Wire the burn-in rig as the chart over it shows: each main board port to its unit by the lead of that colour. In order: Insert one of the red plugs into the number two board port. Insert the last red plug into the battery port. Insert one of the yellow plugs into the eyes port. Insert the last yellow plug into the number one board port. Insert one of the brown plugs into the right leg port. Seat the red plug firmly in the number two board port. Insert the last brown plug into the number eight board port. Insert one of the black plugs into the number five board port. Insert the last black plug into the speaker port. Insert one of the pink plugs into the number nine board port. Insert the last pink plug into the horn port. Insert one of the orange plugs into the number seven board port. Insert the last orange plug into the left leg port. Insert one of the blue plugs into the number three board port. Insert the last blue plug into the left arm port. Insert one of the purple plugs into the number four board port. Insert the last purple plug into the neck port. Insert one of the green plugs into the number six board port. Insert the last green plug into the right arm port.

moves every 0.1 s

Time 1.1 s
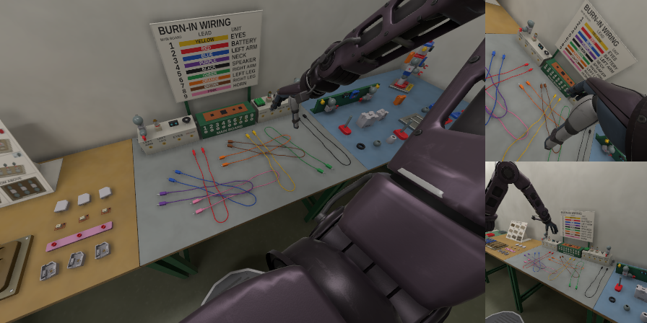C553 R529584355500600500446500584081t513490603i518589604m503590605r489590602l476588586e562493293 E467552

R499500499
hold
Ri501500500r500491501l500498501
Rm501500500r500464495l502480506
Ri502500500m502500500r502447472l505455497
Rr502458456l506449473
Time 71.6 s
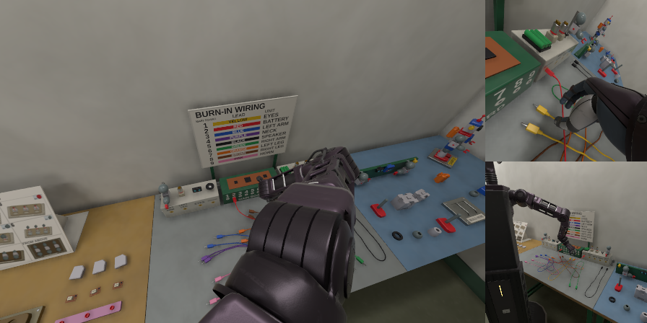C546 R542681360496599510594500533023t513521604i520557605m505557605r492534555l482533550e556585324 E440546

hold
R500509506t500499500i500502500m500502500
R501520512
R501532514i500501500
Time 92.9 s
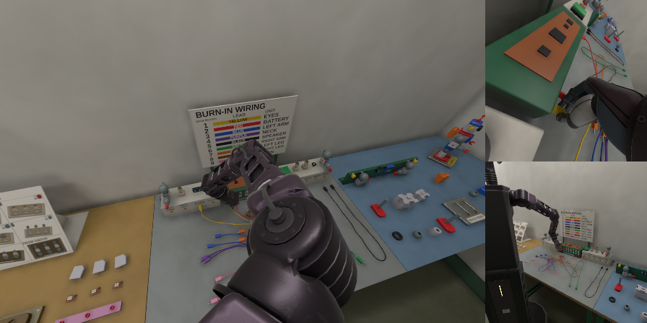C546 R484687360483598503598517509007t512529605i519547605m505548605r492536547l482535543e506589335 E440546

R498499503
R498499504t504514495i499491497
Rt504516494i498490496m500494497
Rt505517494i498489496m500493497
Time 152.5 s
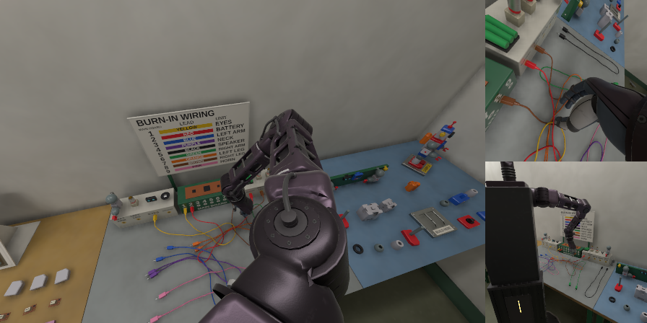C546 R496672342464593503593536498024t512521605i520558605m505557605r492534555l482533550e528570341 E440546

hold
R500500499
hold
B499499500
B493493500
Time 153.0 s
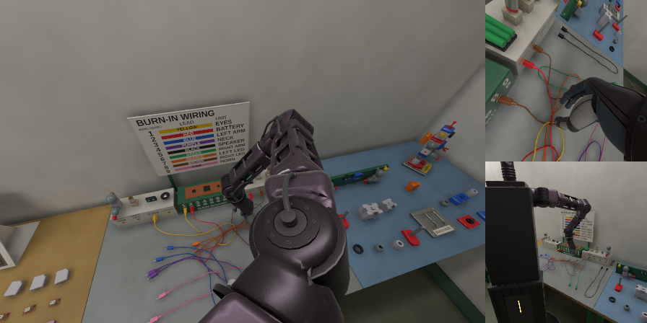C546 R496672342464593502593536497024t512521605i520558605m505557605r492534555l482533550e529570341 E440546

B483483500
B472473500
B466466500
B466467499
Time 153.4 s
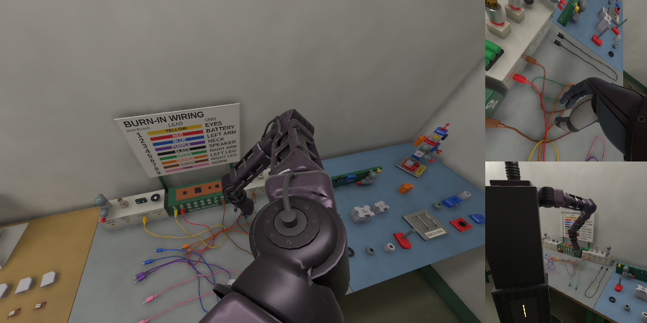C546 R497672342464593502593536497024t512521605i520558605m505557605r492534555l482533550e533570342 E440546

B472473499
B484484500
R493498497500500499500
hold
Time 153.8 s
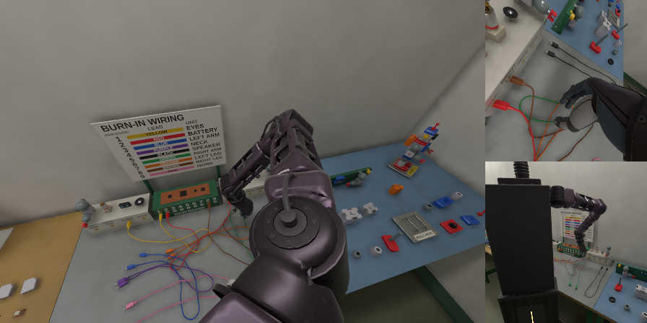C546 R494672341464593502593536497024t512521605i520558605m505557605r492534555l482533550e526570340 E440546

hold
hold
hold
hold
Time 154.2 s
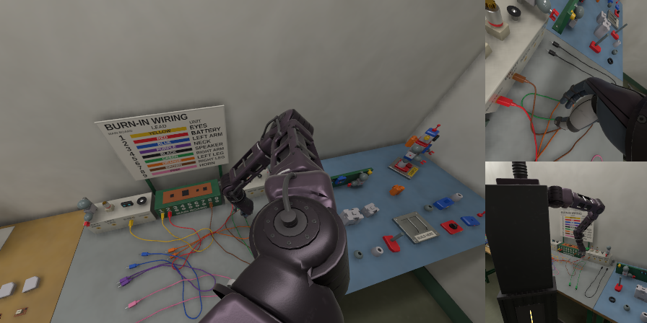C546 R496672342464593502593536497024t512521605i520558605m505557605r492534555l482533550e529570341 E440546

hold
hold
R514500506501497496500
R531500514502494492500
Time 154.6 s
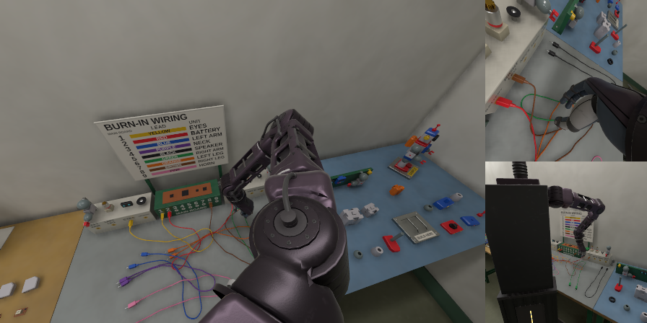C546 R497672342466594502594534498024t512521605i520558605m505557605r492534555l482533550e529570341 E440546

R548500522503491489500
R556500524505489487500
R562500525506488486500
R562500523506488486500
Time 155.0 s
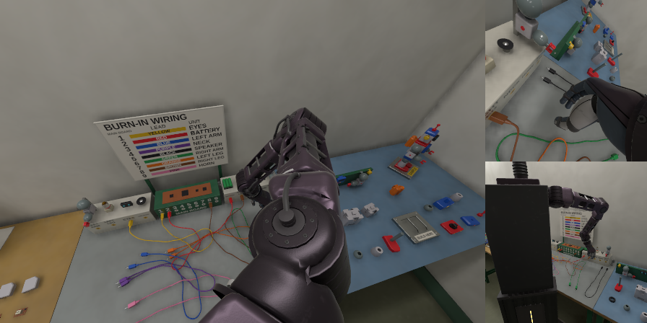C546 R515672350479598503597521511024t512521605i520558605m505557605r492534555l482533550e536568339 E440546

R561504525506489487500
R558509526506490489500e511507495
R545518524505493492500
R530524518504496495500
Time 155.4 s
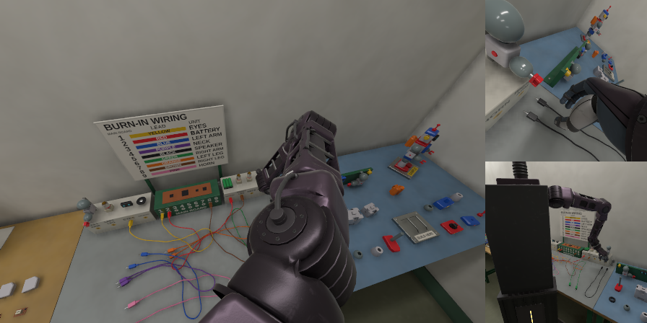C546 R539675361494600508597504526024t512521605i520558605m505557605r492534555l482533550e540570337 E440546

R512518510502498498500
R503508503
hold
hold
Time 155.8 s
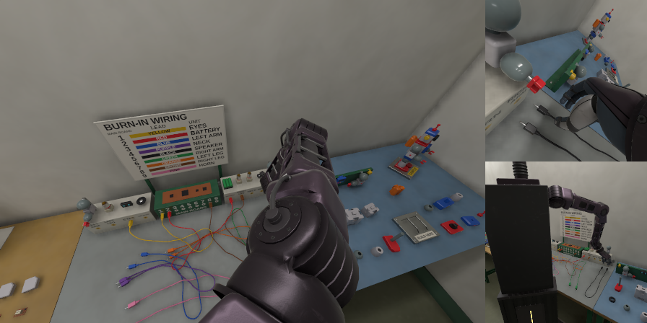C546 R545681364497599510596500528024t512521605i520558605m505557605r492534555l482533550e538574337 E440546

hold
hold
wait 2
R499499500
hold
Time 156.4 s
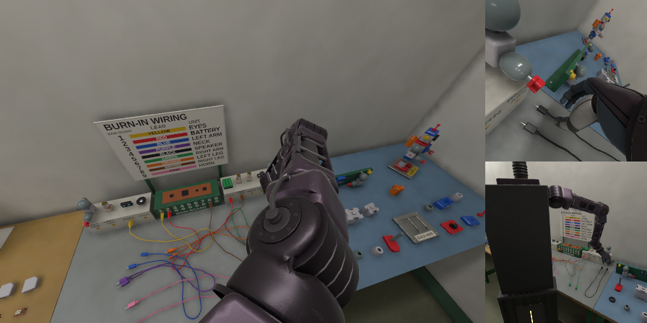C546 R545681364497599510596500528024t512521605i520558605m505557605r492534555l482533550e537574337 E440546

hold
R499500499
hold
R500505502t500499500i500501500m500501500
R502514508
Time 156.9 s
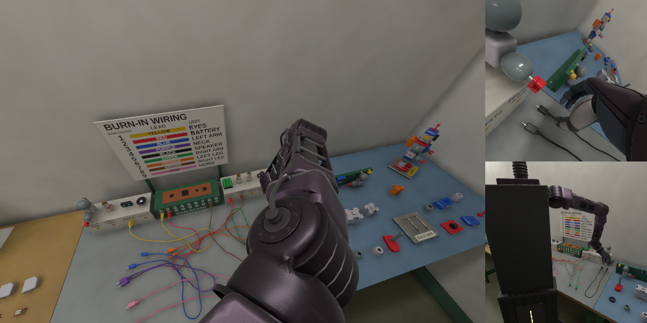C546 R545681365497599510596500528024t512521605i520558605m505557605r492534555l482533550e537574337 E440546

R502525511
R503535511500500499500
R502535508
R501526504
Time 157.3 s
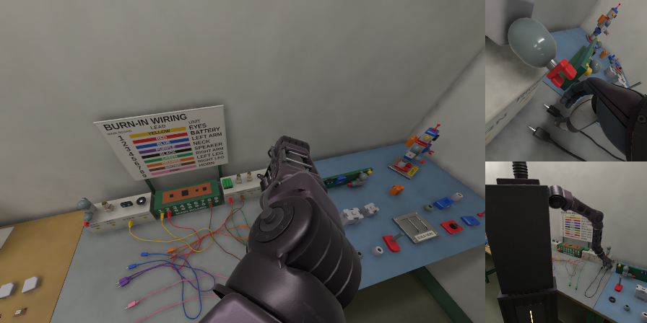C546 R546693369497600509596500528025t512520605i520558605m505558605r492534555l482533550e529587335 E440546

R499513501501499500500
R499505499
hold
hold
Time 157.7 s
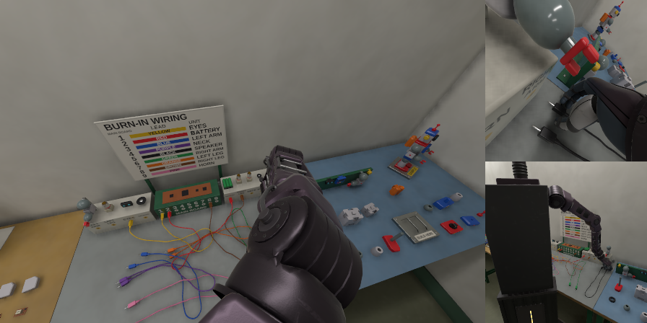C546 R546697370497599510596500529025t512520605i520558605m505558605r492534555l482533550e527591333 E440546

Rt501506500i500496501m500496501
hold
Rt500506500i500495500m500496500
R498501498t500505500i500492499m500495500
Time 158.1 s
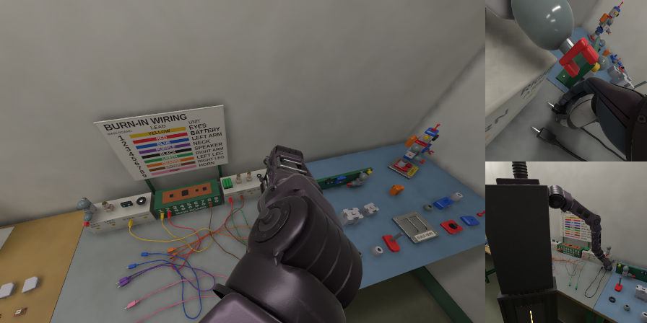C546 R547697370498599510596499529016t513526605i520554606m505555605r492534555l482533550e527591333 E440546

Rt500505500m500495500
Rt500505500i500494500
Rt500500499i499500500m500496500
Rt500500499m500495500
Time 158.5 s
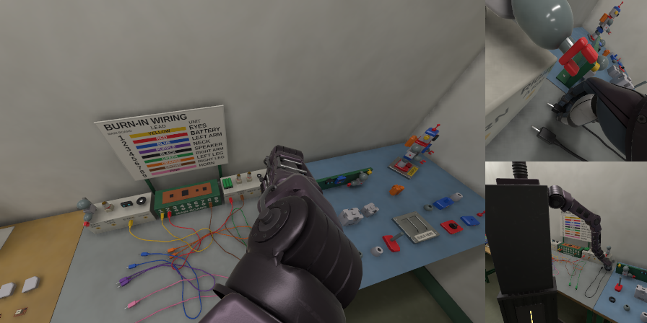C546 R547697370498599510596499529010t512528605i520550606m505550605r492534555l482533550e527591333 E440546

Rt500504499i499497499m500499500
Rt501512497i499493498m500499499r500500499
Rt502518494i499491497m500496498r500500497l500500498
Rt502521493i498489497m500493497l501500498
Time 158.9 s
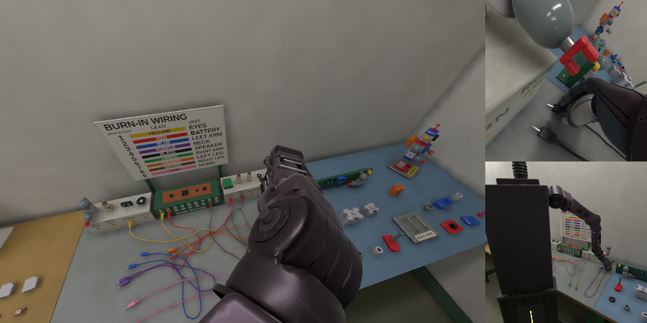C546 R546697370498599510596499529007t512530604i520549606m505550605r492534554l482533548e527591333 E440546

Rt503519493i498489496r500500498
Rm499492497r500500498l501501498
Rr500500498
Rr500500498l500500498
hold
Rr500500498l500500498
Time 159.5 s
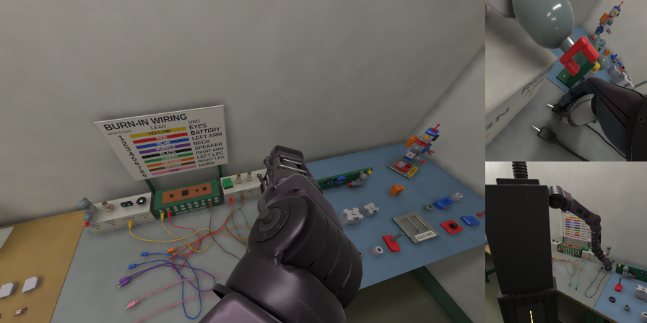C546 R546697370497599510596499529006t512531604i521549606m505550605r492534550l482534546e527591333 E440546

R498496499
R497488498
R491473495499501502500t504518493i497488496r500501498l500501499
R479458488497502505500
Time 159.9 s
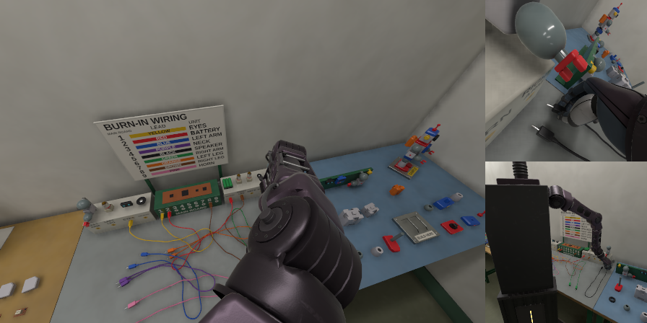C546 R545692369497599510596500529006t512531605i520549606m505550605r492534549l482534544e529586335 E440546

R464452481495503509500
R453458475494504512500
R446468472493504514500i498488495m500493497r499501499l500500499
R441477471492504515500
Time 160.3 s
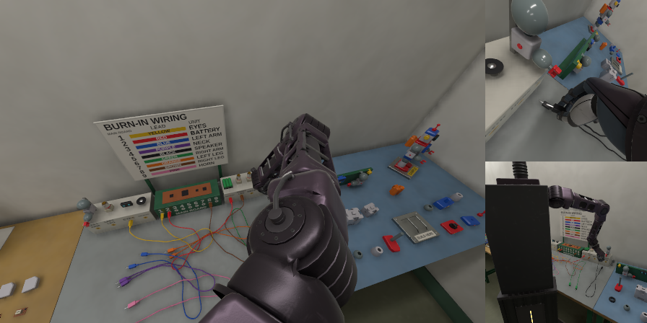C546 R528677361483598504596516524006t512531605i520549606m505550605r492535547l482535543e538570338 E440546

R438485471492504516500
R437491471492504516500
R436496470493504516500
R436499470493504517500
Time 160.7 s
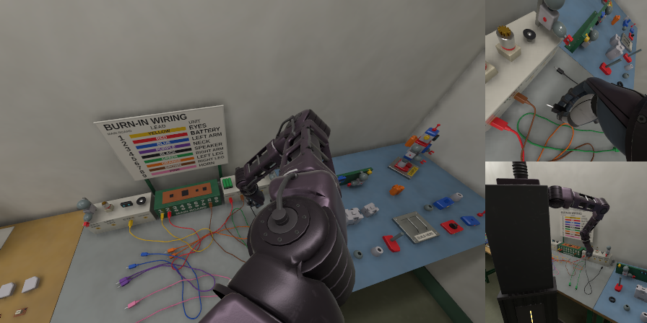C546 R504672349463593496591537516006t512531605i521548606m505550605r491535547l482535543e536569339 E440546

R437501470494503517500
R437502470494503516500
R438505469495503515500
R438508469495503515500
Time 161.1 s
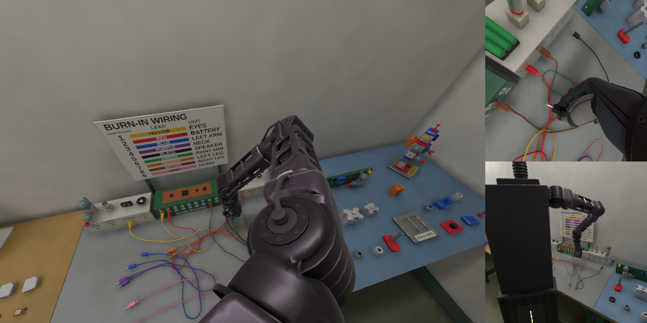C546 R478673338444582491582557509006t512531605i521548606m505550605r491535547l482535543e528574340 E440546

R438513470496502514500
R439517472497502513500e462526494
R445521478498501510500t505518493i497487495r500501500e461524492
R455523488498501508500
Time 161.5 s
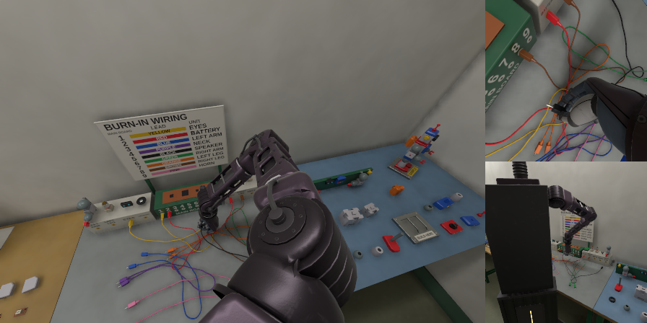C546 R457678329431572490572569504006t512531605i521548606m505550605r491535547l482535543e514584338 E440546

R469519496499501505500
R486510500
R497502500
hold
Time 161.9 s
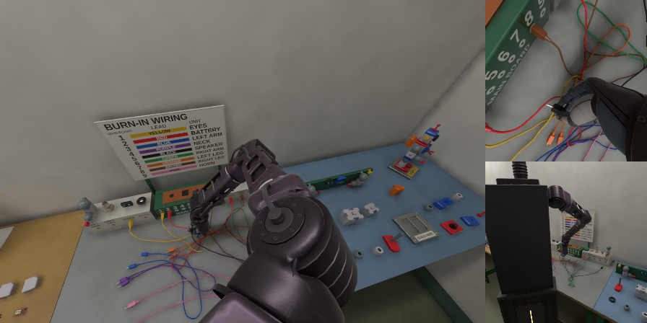C546 R447684327427568489568574502006t513531605i521548606m505550605r491536547l482535542e507589335 E440546

hold
hold
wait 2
R501500499
Rt505518493i496486494
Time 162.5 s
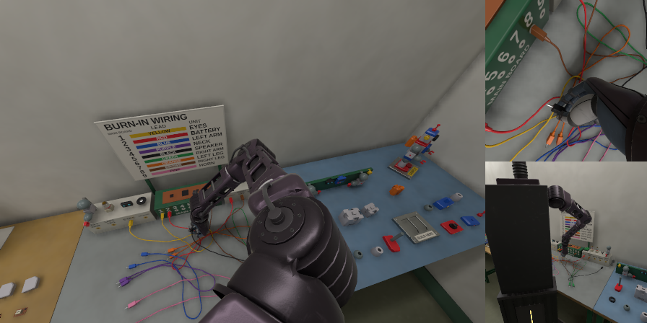C546 R447684327427568489568573502006t513531605i521548606m505550605r491536547l482535542e507589336 E440546

hold
hold
hold
R496500512499501500500
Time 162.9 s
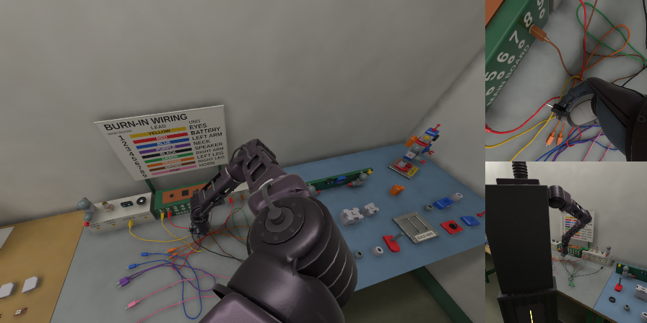C546 R447684327427568489568573502006t513530605i521548606m505549605r491536547l482535542e507589336 E440546

R493500525498502499500
R490499534498502499500
R491499533498502499500
R492499528498502500500
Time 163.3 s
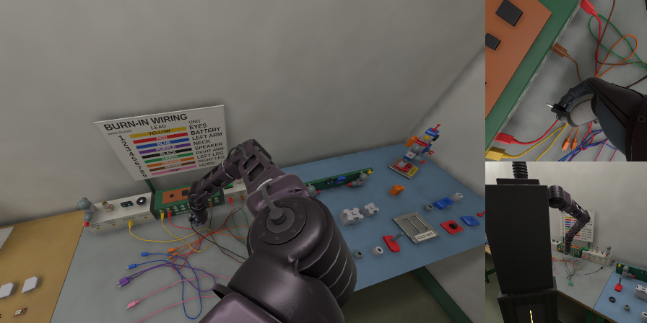C546 R444684339428568489569573499006t513530605i521548606m505549605r491536547l482535542e505589335 E440546

R494500520498502500500
R496499511
hold
hold
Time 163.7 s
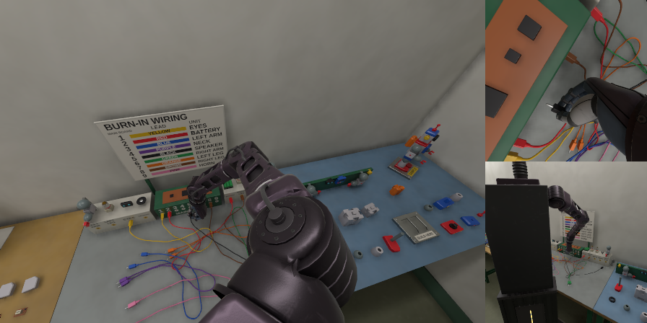C546 R442684344427568489569573496006t513530605i521548606m505549605r491536547l482535542e503590334 E440546

hold
R500504502
R499508505500501499500
R499509505499501499500
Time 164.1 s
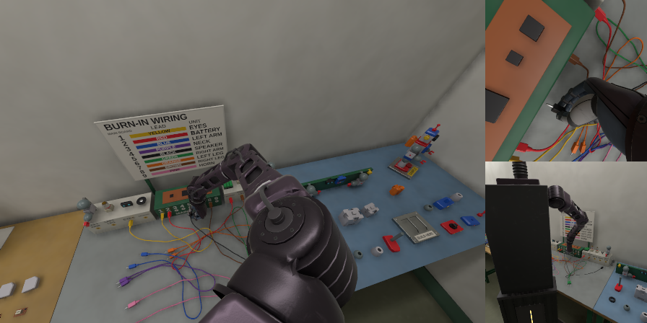C546 R442686346428568489569572495006t513530605i521548606m505549605r491536547l482535542e502591333 E440546

R499507504m500495497
R499503504
R499501505
R499500504
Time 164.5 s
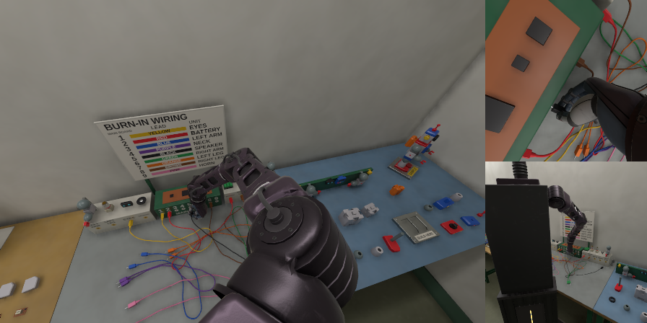C546 R442688348428568489569572495006t513531605i521548606m506550604r491536547l482535542e500593332 E440546

R499499504
R498499503
R498499504
R498498505
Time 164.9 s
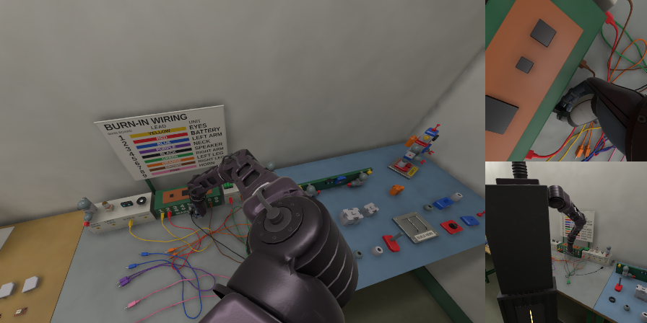C546 R441688349428569488569572495006t512531605i520548606m505550604r491536547l482535542e499594332 E440546

R498498506
R497498506
hold
Rt507517493m500494498
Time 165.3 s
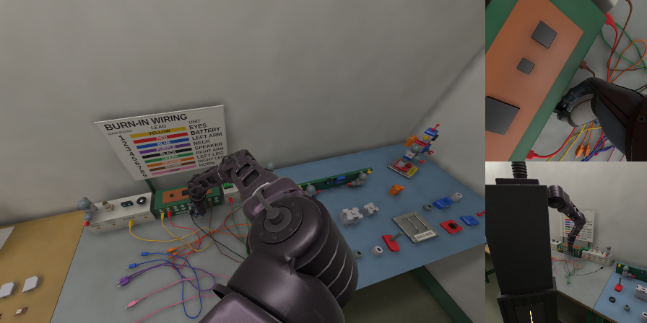C546 R441688350428569488569572495006t512531604i520549606m505550604r491536547l482535542e498594332 E440546

hold
hold
R499499502
R500499498
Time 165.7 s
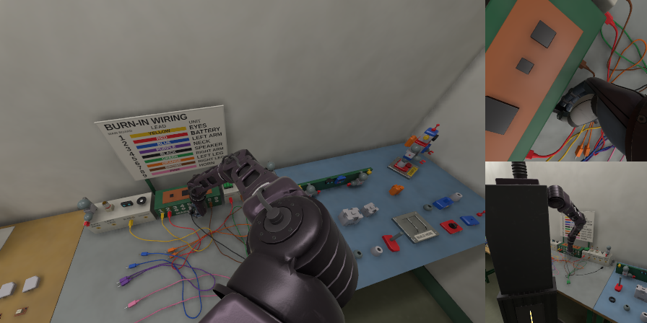C546 R441688350428569488569572495006t512531604i520549606m505550604r491536547l482535542e498594332 E440546

R501500494
R502499490
R503493487t505515495i497487495m499496499
R503487488
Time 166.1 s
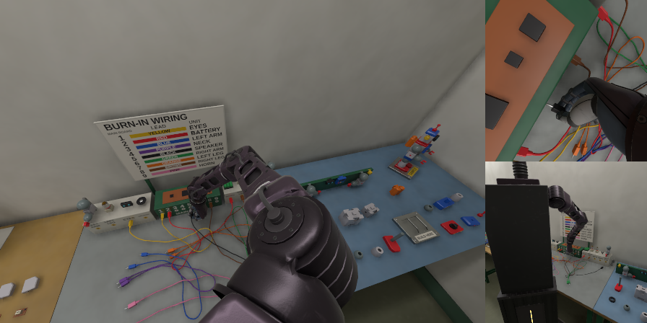C546 R443686345428568489569572495006t514530605i521549606m505550605r491536547l482535542e501592333 E440546

R502489493i497487494
Rt505518493i497486494m500495498
hold
hold
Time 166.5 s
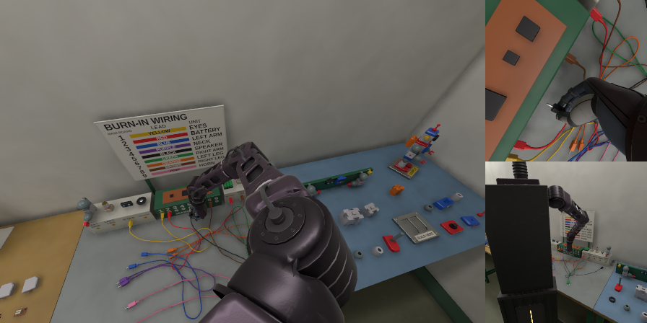C546 R443684345428568489569572495006t514530605i521548606m505549605r491536547l482535542e503590334 E440546

R499504502499499499500
R498508504497497499500
R498510505497497500500
R498507504498498500500
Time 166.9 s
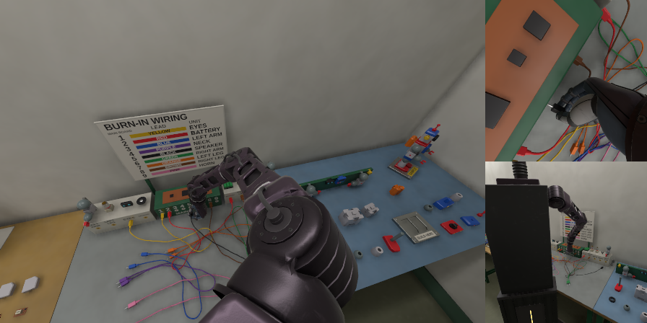C546 R442687346429568485570572495006t514530605i521548606m505549605r491536547l482535542e500593332 E440546

R499504504499499500500
R498501504
R498499504
R498499504
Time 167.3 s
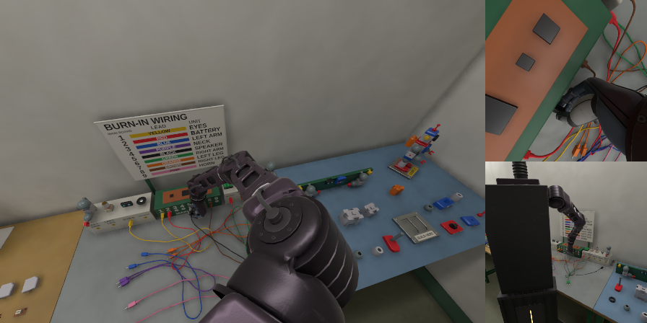C546 R442688348429568484570571495006t514530605i521548606m505549605r491536547l482535542e498595331 E440546

R499499504
R499499504
R498499505
R498499506
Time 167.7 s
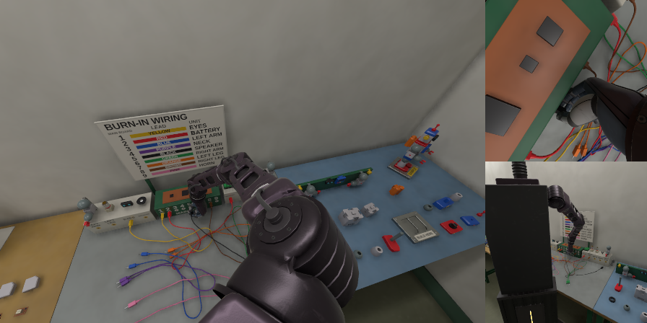C546 R441688349429568483570571494006t513530605i521548606m505550605r491536547l482535542e497596330 E440546

hold
R498498505
hold
hold
hold
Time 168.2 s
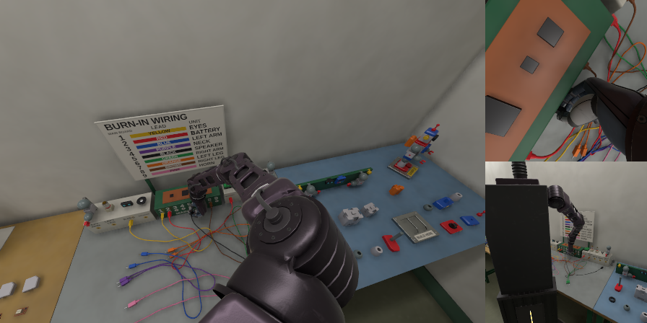C546 R441688350429568483570571494006t512531605i521548606m505550605r491536547l482535542e497596330 E440546

R499499501
R500500497
R501500493
R502498490
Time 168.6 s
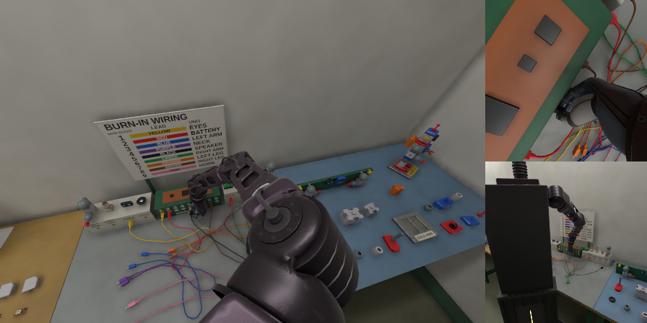C546 R442688348429568484570571494006t513530605i521548606m505549605r491536547l482535542e498595330 E440546

R503492487
R503487489
R502490493
hold
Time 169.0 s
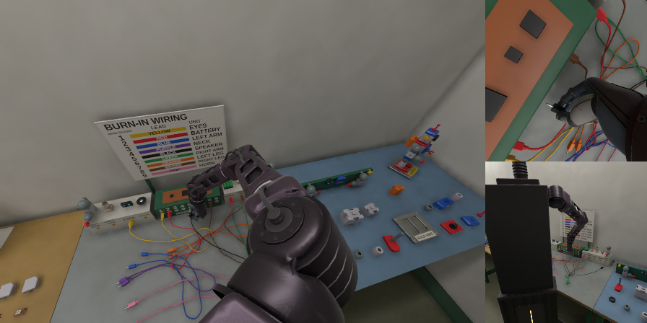C546 R443685345429568484570571495006t514530605i521548606m505549605r491536547l482535542e502592333 E440546

R500499498
hold
hold
R500502502504501501500
R499505505507502501500
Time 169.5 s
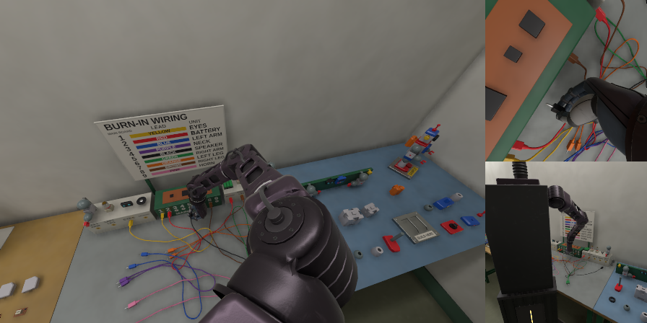C546 R443685345429568485570572495006t514530605i521548606m505549605r491536547l482535542e502591333 E440546

R499506505508502502500
R499504504507502501500
R499502503
R498500504
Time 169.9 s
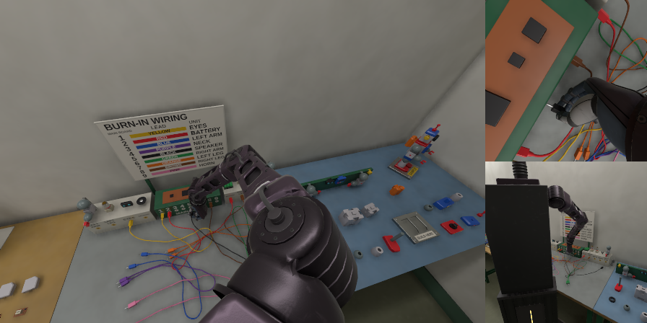C546 R442687347427568493568573500006t514530605i521548606m505549605r491536547l482535542e501592333 E440546

R499499505
R499499504
R499499504
R498499505
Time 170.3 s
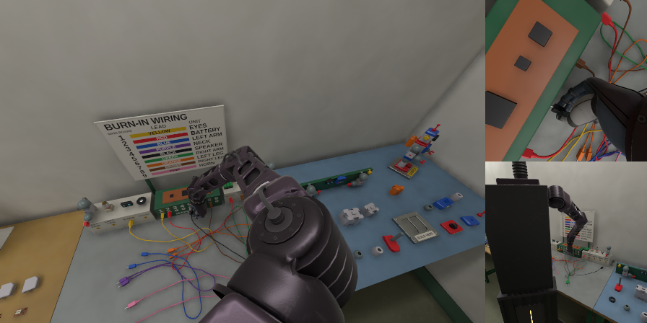C546 R442687349428569493569573500006t513530605i521548606m505550605r491536547l482535542e500592333 E440546

R498499506
R497498506
hold
R498499503
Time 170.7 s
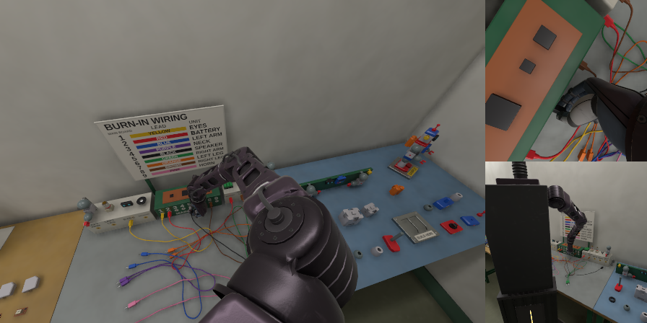C546 R441687350428569493569573500006t513530605i521548606m505550605r491536547l482535542e500593332 E440546

hold
hold
hold
hold
R500499500t507527487i495480490m500491496r500500501l500500501
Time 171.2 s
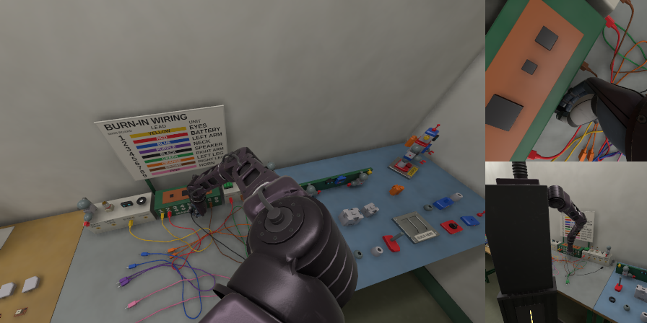C546 R441687350428569493569573500006t513530605i521548606m505550605r491536547l482535542e499593332 E440546

R500499499t508537477i494475486m499485492
R499498500t508538477
R499498503r500500499
R498498505l500500499
